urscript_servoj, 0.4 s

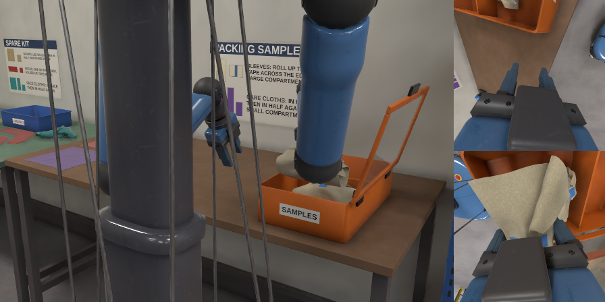R joints -27 23 92 -5 -107 -64, 543 2 173, 16 -1 -99, 99 0 16, 82. L joints -6 -15 139 -3 -94 -85, 420 194 204, 50 0 -86, -86 0 -50, 45. Torso joints 766. Base. Camera -617 -479 560, 80 53 -27, 56 -83 0
servoj([-0.4754, 0.4024, 1.6128, -0.0855, -1.8709, -1.1253]) # right
rq_move(33) # right
servoj([-0.0988, -0.2577, 2.4225, -0.0527, -1.6371, -1.4861]) # left
rq_move(132) # left
set_torso([0.766])
set_base([0.000, 0.000, 0.0000])

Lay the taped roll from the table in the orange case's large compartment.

servoj([-0.4575, 0.4079, 1.4841, -0.0358, -1.8258, -1.1215]) # right
rq_move(58) # right
servoj([-0.0997, -0.2618, 2.4260, -0.0533, -1.6353, -1.4853]) # left
set_base([0.000, 0.000, -0.0001])
